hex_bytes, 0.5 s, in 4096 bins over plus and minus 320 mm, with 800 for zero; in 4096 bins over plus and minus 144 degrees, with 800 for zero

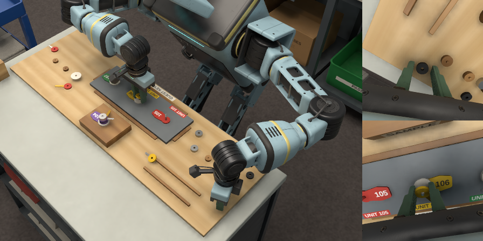R -143 1054 1004, -1 100 0, -74 0 67, 25. L 116 1073 613, 0 100 1, 36 0 93, 34. Base. Camera 1097, 0 76 65, 100 0 0

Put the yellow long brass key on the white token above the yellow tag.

80B80E7FF800800800DCC800800800800800800B0B800800800
